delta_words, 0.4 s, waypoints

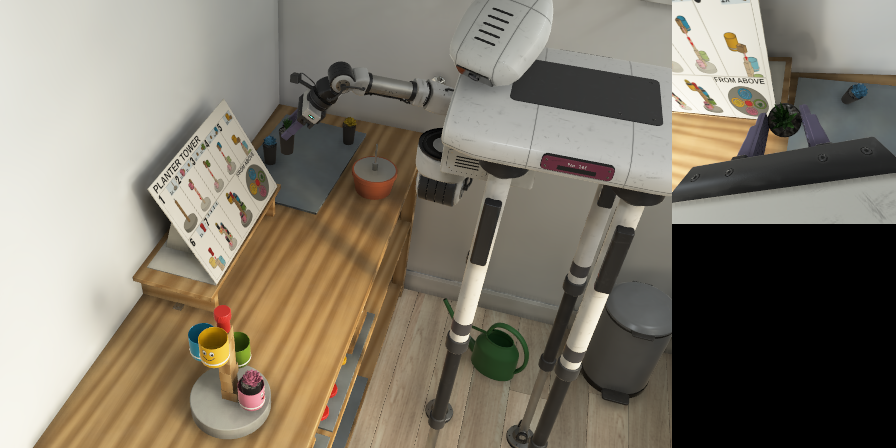R -94 1117 1681, -64 77 2, 1 -1 100, 43. Base. Camera 2164, 2 66 75, 100 -4 0

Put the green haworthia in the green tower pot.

R left 4 up 16 near 160 tipnear 1 ccw 26 close 6 B500500500
